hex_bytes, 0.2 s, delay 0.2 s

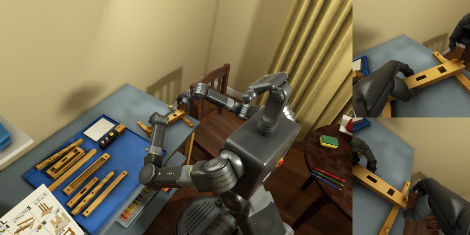R 116 1052 1110, 2 100 1, -66 0 75, 37, tips 15 12 125, 15 84 126, 6 43 74, -10 40 66, -21 40 59. L -7 1098 1012, 32 90 28, 64 1 -76, 30, tips 16 -24 124, 24 -69 125, 7 -69 125, -10 -43 56, -22 -41 51. Base. Camera 1137, 5 72 70, 100 -7 0

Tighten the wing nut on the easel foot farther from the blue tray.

7FE7E57F47F180A4BFC0C7FF7E5801800800800800800800800800800800800800804800802800800800D72800800800800800800800800800800800800800800800800800800
